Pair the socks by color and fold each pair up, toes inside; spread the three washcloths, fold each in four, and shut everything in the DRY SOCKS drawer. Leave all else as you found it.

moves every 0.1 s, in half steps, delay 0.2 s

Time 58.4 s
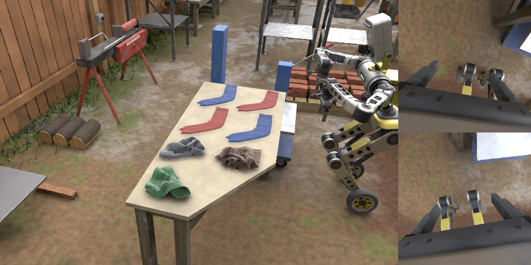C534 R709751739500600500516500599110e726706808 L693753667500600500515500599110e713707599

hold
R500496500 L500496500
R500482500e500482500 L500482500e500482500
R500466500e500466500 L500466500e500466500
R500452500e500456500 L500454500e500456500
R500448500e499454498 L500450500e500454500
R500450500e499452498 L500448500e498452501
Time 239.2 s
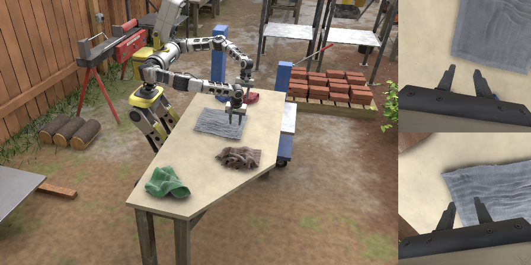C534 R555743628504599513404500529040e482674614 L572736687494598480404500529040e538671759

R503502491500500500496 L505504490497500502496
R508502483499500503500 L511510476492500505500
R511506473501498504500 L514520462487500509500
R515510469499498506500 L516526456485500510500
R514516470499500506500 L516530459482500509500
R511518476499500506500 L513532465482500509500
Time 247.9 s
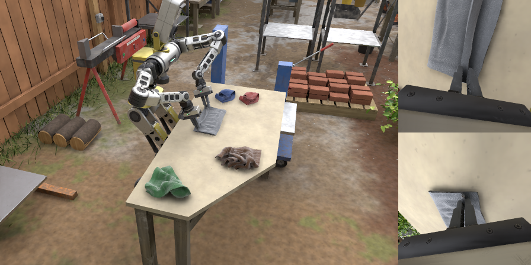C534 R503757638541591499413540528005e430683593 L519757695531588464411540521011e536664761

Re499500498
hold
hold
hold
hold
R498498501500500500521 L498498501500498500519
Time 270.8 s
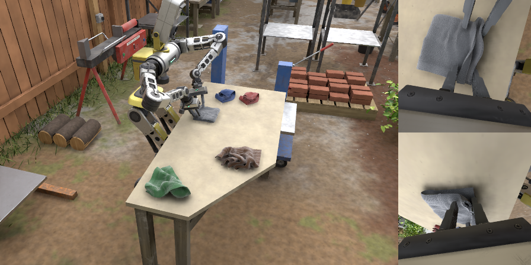C534 R501756671539588529410529533030e445690595 L507756694516586452407529521030e538669766

R469500508503496522500 L471498510505504518500e496482501
R469498508501496523500 L469496511505504518500
R476492506498496523500 L477492513505504516500
R489482505497494521500 L488484515508502512500
R501466502494494516500 L504468521507502507500
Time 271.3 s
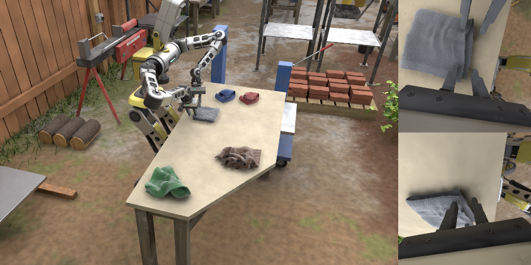C534 R494756673521593531405511530030e448688595 L500755696501590455404514525030e537666766

R513452501489492512500 L517452530506502506500
R520446501488492510500 L526442536508502505500
R524452501488492510500 L530442538507500503500
R524468501488494508500e545468521 L530450535504500502500
R525482502489494502500 L533462536504500502500
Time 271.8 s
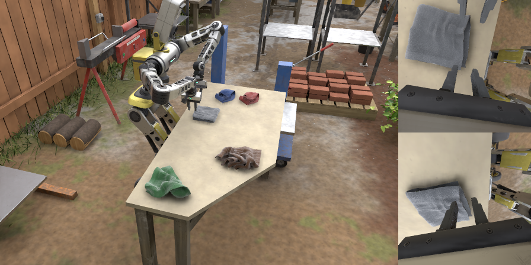C534 R495746674505597525403499524030e458681598 L501745702494592461404505528030e532650774

R528492503490496499500 L537468535
R528496503490496499500 L542472535e488522577
R532494505490496499500 L546472534502500499500e490534580
R534494504490496499500 L550476536504500499500e490532569
R535496506490496499500 L555480536
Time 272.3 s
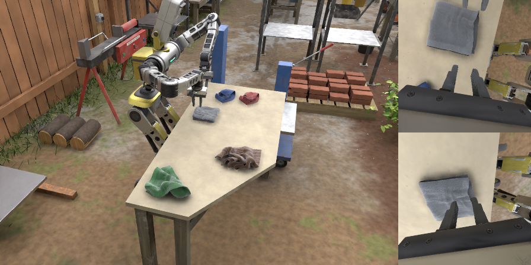C534 R502741675501599515402498519030e468676603 L511734712493593463404503528030e527646793

R534498504490496499500 L556484535
R529500505493496500500 L549488530502500499500
R521500503494498499500 L536492522
R511500502497498499500 L518498510
L507500503502500499500
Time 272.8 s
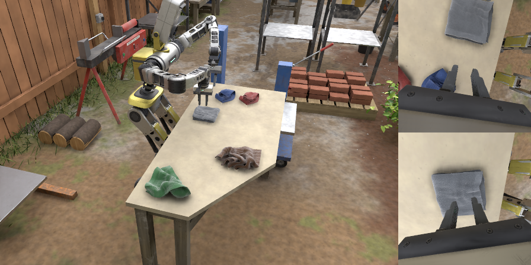C534 R511740676501600507401500515030e477674609 L525729721493594465404503528030e524653808

hold
hold
R503514505498504501540
R507530510496506501500
R509544513496510501500e526512521
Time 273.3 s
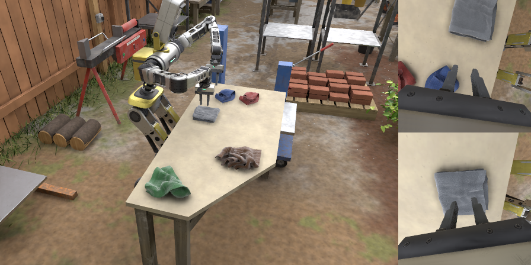C534 R512740676501600505401500514030e478674610 L527729723493594466404503528030e524654809

R510550515494512502500e528514525 Le502508503
R507550510494512502500e524520522
R503546505496508501500e515522512
R500538500e507516503
R500532500
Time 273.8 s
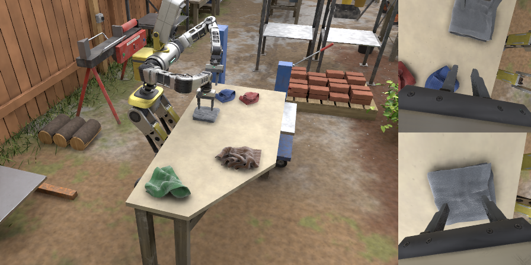C534 R514751679500600501403500523070e485678616 L527729723493594466404503528030e524655810

R500526500
R500518500
R500510500
R500508500500500500497
R500506500500500500509
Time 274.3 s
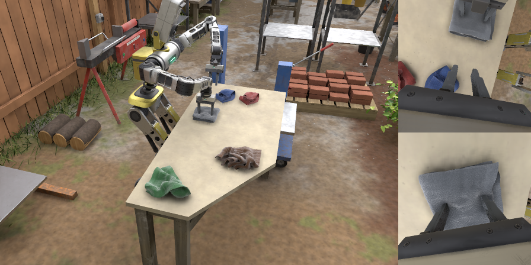C534 R514758679500600500403500525070e486681617 L527729723493594466404503528030e524654809

hold
hold
hold
hold
R493506490501494502500
R489506476501488502500
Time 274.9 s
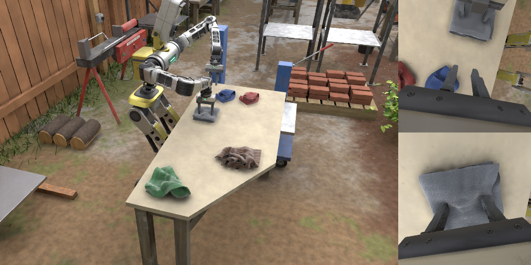C534 R515758679500600500403500525069e486682617 L527729723493594466404503528030e524654809

R483506459500482500500
R478506448500476500500
R474506443498472501500
R474506443498472501500
R474506443498472501500
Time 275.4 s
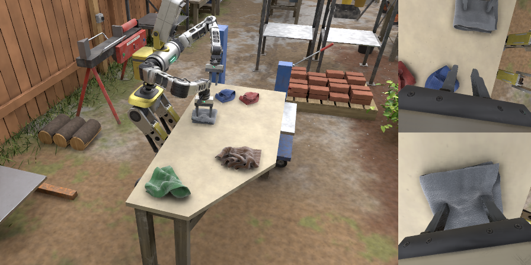C534 R511758671501600501400501510069e480681611 L527729723493594466404503528030e524654809

R473506441498472501500
R475506440498472501500
R474506443498472501500
R474506443498472501500
R474506443499472503500e444496477
